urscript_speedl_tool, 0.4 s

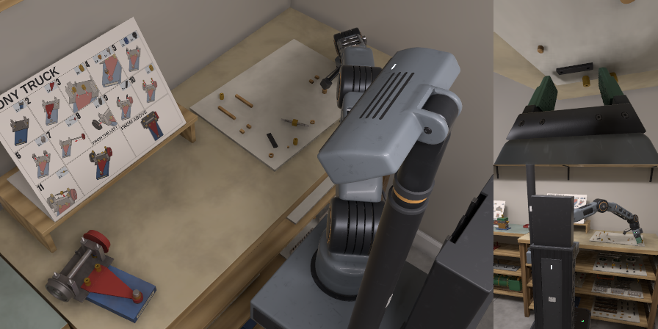R 331 1150 1326, 28 92 27, -68 0 73, 70. Base. Camera 1186, 0 76 65, 100 0 0

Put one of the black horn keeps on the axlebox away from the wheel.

speedl(in_tool([0.005, 0.004, 0.017, 0.00, 0.00, 0.00]), a=5)
rq_move(77)
set_base([0.000, 0.000, 0.000])
